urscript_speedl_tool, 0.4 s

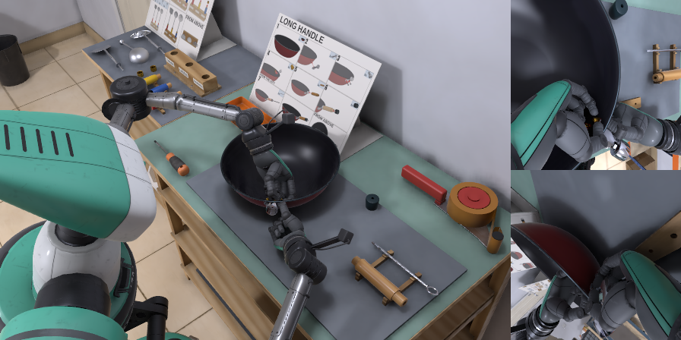R -10 868 806, -39 -28 88, 11 93 34, 0, tips 20 36 107, 20 55 108, 6 45 63, -10 43 56, -22 42 50. L -8 869 808, -3 37 -93, -55 -78 -29, 6, tips 18 -32 107, 20 -59 108, 6 -45 63, -10 -43 56, -22 -42 51. Base. Camera 952, -5 68 73, 100 8 0

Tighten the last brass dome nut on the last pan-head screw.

speedl(in_tool([0.000, 0.000, 0.000, 0.00, 0.00, 0.00]), a=5) # right
rq_move(254) # right
set_thumb([0.000, 0.000, 0.000]) # right
set_index([0.000, 0.000, 0.000]) # right
set_middle([0.000, 0.000, 0.000]) # right
set_ring([0.000, 0.000, 0.000]) # right
set_little([0.000, 0.000, 0.000]) # right
speedl(in_tool([-0.002, 0.007, -0.001, -0.01, 0.02, -2.19]), a=5) # left
rq_move(242) # left
set_thumb([0.000, 0.000, 0.000]) # left
set_index([-0.002, -0.004, -0.001]) # left
set_middle([0.000, 0.003, 0.014]) # left
set_ring([0.000, 0.004, 0.011]) # left
set_little([0.000, 0.000, 0.000]) # left
set_base([0.000, 0.000, 0.000])
